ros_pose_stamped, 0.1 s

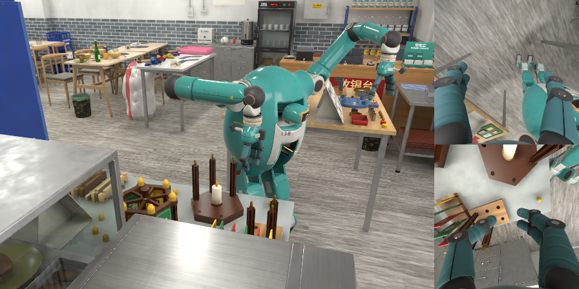R 357 -426 244, -2 1 -100, -41 91 2, 35, tips 0 -26 145, 12 26 147, -12 26 146. L 340 328 370, 0 0 -100, 0 -100 0, 126, tips 0 75 145, 12 -74 147, -12 -74 147. Base. Camera 1143 -1106 756, -76 52 -39, 57 82 0
right_pose: {position: {x: 0.3567, y: -0.4258, z: 0.2438}, orientation: {x: 0.209, y: -0.978, z: -0.009, w: 0.009}}
right_gripper: {position: 0.0345}
right_thumb: {thumb_x: 0.0000, thumb_y: -0.0261, thumb_z: 0.1450}
right_index: {index_x: 0.0115, index_y: 0.0256, index_z: 0.1467}
right_middle: {middle_x: -0.0115, middle_y: 0.0255, middle_z: 0.1465}
left_pose: {position: {x: 0.3401, y: 0.3280, z: 0.3697}, orientation: {x: -1.000, y: 0.000, z: 0.001, w: 0.001}}
left_gripper: {position: 0.1261}
left_thumb: {thumb_x: 0.0000, thumb_y: 0.0751, thumb_z: 0.1454}
left_index: {index_x: 0.0115, index_y: -0.0741, index_z: 0.1465}
left_middle: {middle_x: -0.0115, middle_y: -0.0741, middle_z: 0.1465}
base: {forward: 0.0000, left: 0.0000, turn_left: 0.000}

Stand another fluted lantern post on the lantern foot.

right_pose: {position: {x: 0.3999, y: -0.4582, z: 0.2418}, orientation: {x: 0.247, y: -0.969, z: -0.004, w: 0.009}}
right_gripper: {position: 0.0347}
right_thumb: {thumb_x: 0.0000, thumb_y: -0.0262, thumb_z: 0.1450}
right_index: {index_x: 0.0115, index_y: 0.0257, index_z: 0.1466}
right_middle: {middle_x: -0.0115, middle_y: 0.0260, middle_z: 0.1463}
left_pose: {position: {x: 0.3403, y: 0.3281, z: 0.3700}, orientation: {x: -1.000, y: 0.000, z: 0.001, w: 0.001}}
